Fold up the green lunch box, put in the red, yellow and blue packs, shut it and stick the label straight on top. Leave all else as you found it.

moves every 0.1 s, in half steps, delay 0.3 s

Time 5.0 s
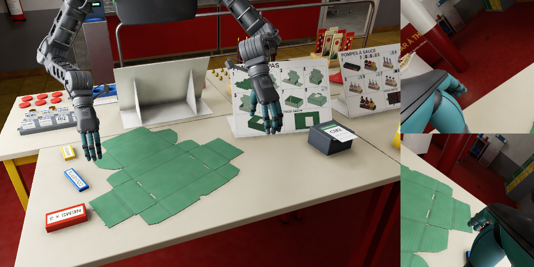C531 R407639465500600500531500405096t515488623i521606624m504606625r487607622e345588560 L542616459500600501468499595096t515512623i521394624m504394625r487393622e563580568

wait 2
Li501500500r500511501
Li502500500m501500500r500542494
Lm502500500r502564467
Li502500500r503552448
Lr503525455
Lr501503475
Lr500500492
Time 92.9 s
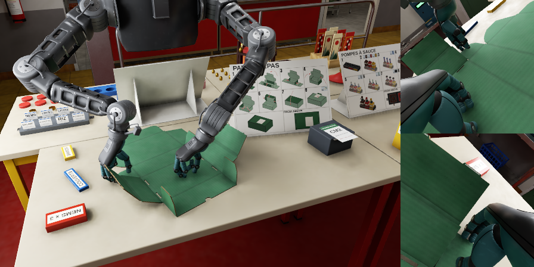C531 R427662457524596517423529443034t515525624i524572626m507574626r490541566e355587500 L485665461503600501593497537023t515473623i524435623m506434624r490458560e553576533

R508480511505500494500i499494499m499488497
R513472513506500491500i499493498m499487496
R515470516507498492500m499487496
R519470518507498492500m499487496
R523472523507498492500i499494499m499487496 L514538515m500498501
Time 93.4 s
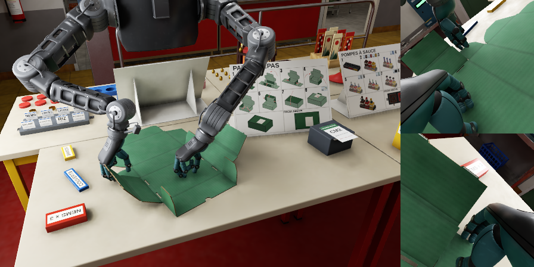C531 R427660457524595518423530444033t515525624i524571626m507574627r490541566e354586500 L484665461503600501593497537023t515473623i524435623m506435624r490458560e552576533

R524474525507498492500e501490494 L515538516
R525480526m500488497e502490493
R520492523506500495500i500499500
R506510511502500499500m501502501
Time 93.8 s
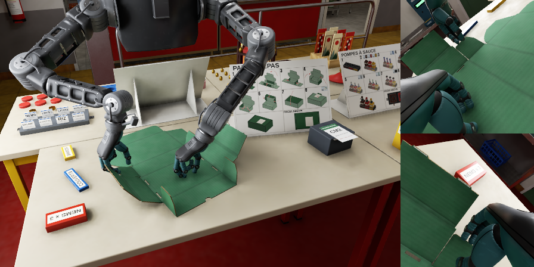C531 R429653458528594520424534444030t515525624i524568625m506570625r490541566e353584500 L484665461503600501593497537023t515473623i524436623m506435624r490458560e552576533

R490528500500500503500m500509503
R485538497498498504500i499496499m500510503
R486538495500498503500
R486528495500498503500 L512538516
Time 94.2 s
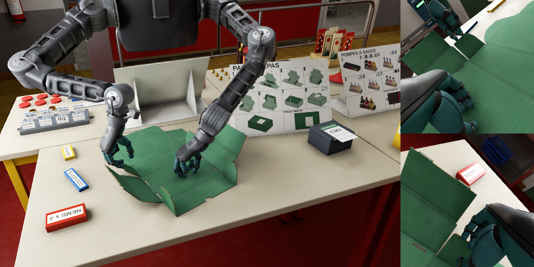C531 R431650459530593521425536445025t515525624i524569625m506559622r490541566e353583499 L485665461503600501593497537023t515473623i524435623m506434624r490458560e552576533

R486524495500500503500
R488530497498500504500 L512538516
R492538499498500504500i501502501
R502532506i501503501
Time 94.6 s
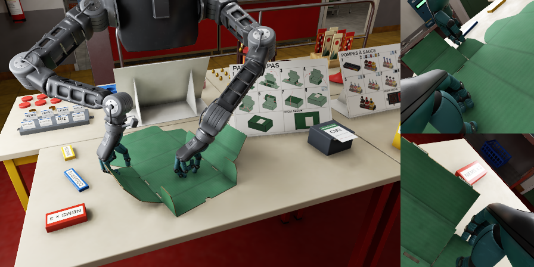C531 R427656457527594520424533444029t515525624i523568625m506568625r490541566e353584500 L485665461503600500593497537023t515472623i524434623m506434624r490458560e553576533

R508522511i501504501 Lt500498500r500500499
R516512518
R519506518
R518506517
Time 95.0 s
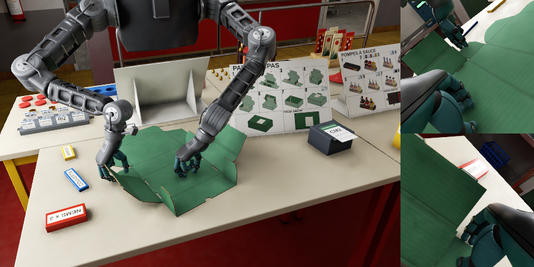C531 R426662456525595519424531443029t515525624i523567625m506569625r490541566e354586500 L485665461503600500593497537023t515472623i524434623m506434624r490458560e553576533

R514508515m500495499
Ri500497500m501493499
hold
Rm501491498
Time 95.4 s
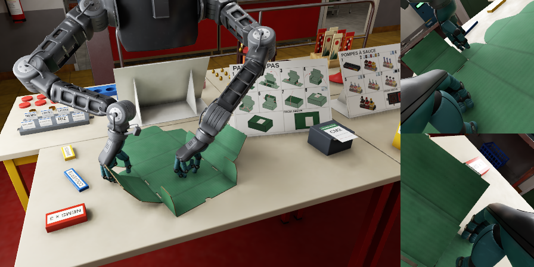C531 R427662457524596518423530443033t515525624i524572626m506574626r490541566e355587500 L485665461503600501593497537023t515472623i524435623m506434624r490458559e553576533

R510504513i499496499m500491498 L511538514t500498501
R510498513m500490498 L510538513
R511488512504500495500i499495499m500489497 Lr500500501
R513476513506500491500i499494499m499488497 L508538514t500500501i499497502m500498501
R515470513506498491500m499487496 Lt500501500r500501502
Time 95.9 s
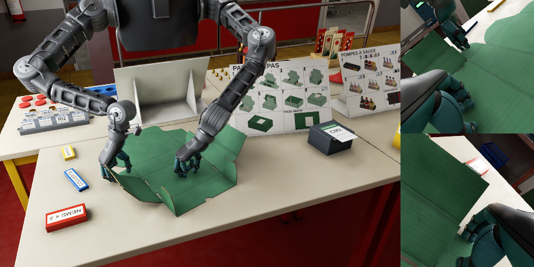C531 R427662457523596518423529443034t515525624i524572626m507574626r490541566e355587500 L485665461503600501593497537023t515472623i524435623m506434624r490458559e553576533

R518470517506498491500i499493499m499486496
R521472521507498492500m500486496 L512538516m500497501r500501502
R524474522i500494499m500486496e500488493 L515538516r500500502
R527478525507498492500m500486496 L516538518t500500501i500495502
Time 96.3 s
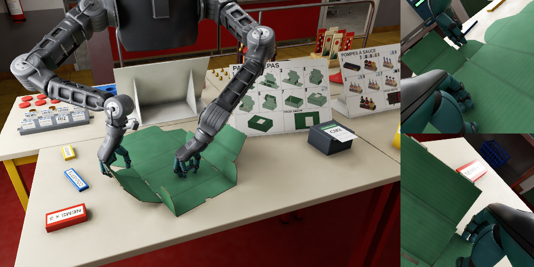C531 R428657457526595519424533444033t515525624i523571626m506573626r490541566e353586500 L484665461504600501593496537023t515474624i524436624m506434624r490459561e552575533

R527484525i500497499
R516500518 L515538516r500500501
R499520506501500502500i501500500m499498500
R488534497498500504500i500498500m500508503
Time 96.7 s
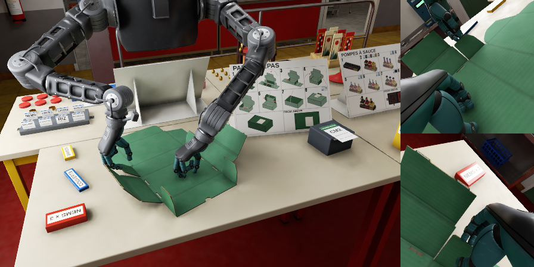C531 R430650459530593521425536445026t515525624i523565624m507566624r490541566e353583499 L484665461503600501593497537023t515473624i524436624m506434624r490459563e552576533

R486540495498498504500m500510503 Lr500500501
R488532494500498503500
R485524494500498503500
R488526494497500502500m500502500
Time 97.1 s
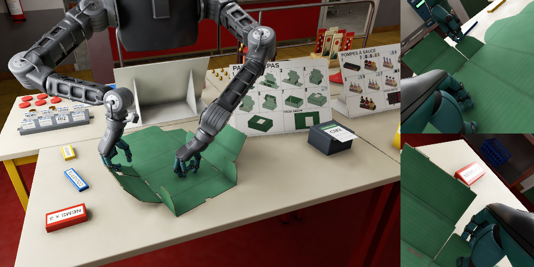C531 R429653458528594520424534444027t515525624i524570625m506564624r490541566e353583499 L485665461503600501593497537023t515472624i524435624m506433624r490459564e553576533

R490536497497500502500i500501500
R498536504
R504526509500500503500i500502500
R513516513
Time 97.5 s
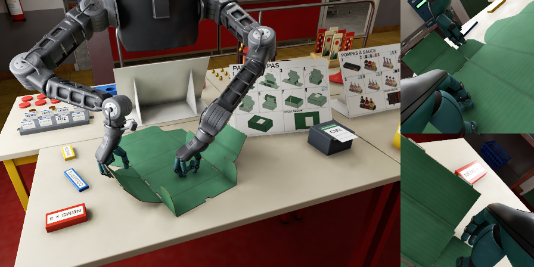C531 R426659456526595519424532443028t515525624i523566625m506569625r490541566e353585500 L485665461503600501593497537023t515472624i524434624m506432624r490459564e553576533

R518510517i500501500
R515504516
hold
hold
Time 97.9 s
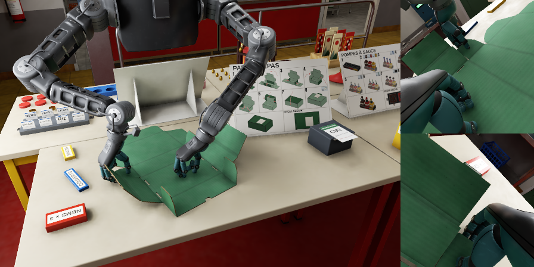C531 R427663457524595518423530443029t515525624i523568625m506570625r490541566e354587500 L485665461503600501593497537023t515472624i524434624m506432624r490459564e553576533

Ri501501501
hold
R501498504500500497500
R502484506504500495500
R503466508508500491500i500501500
R511448512512500483500
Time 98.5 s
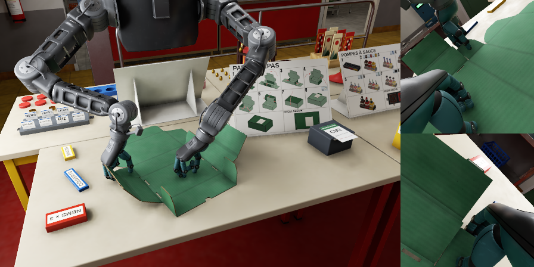C531 R429663458524595518423530443029t515525624i524568625m506570625r490541566e355588500 L485665461503600501593497537023t515472624i524434624m506432624r490459564e553576533

R520442520516500478500e478474501
R534448532516500478500
R548460539515500483500m500499500
R558478546510500490500i499498499
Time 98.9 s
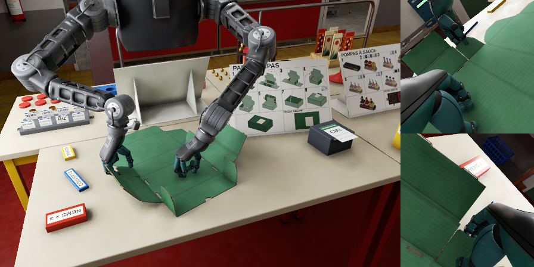C531 R430657459530593522426538445030t515525624i524570626m506570625r490541566e353586500 L485665461503600501593497537023t515472624i524434624m506432624r490459564e553576533

R559496548505500494500
R559514548502498499500m500498500
R555528546498500504500i500499500
R550542542495500506500
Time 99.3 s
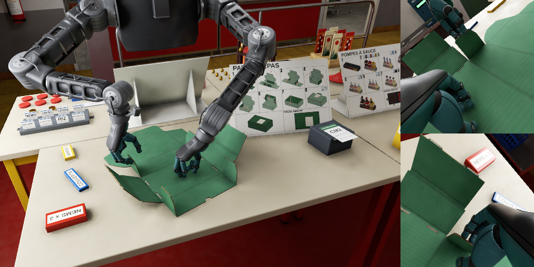C531 R439648465541586530431551449031t515525624i524570626m506570625r490541566e353584500 L485665461503600501593497537023t515472624i524435624m506432624r490459564e553576533

R539552535493500508500i500501501e546526490
R528554527493500510500
R518544517494500509500
R508532511m500501500
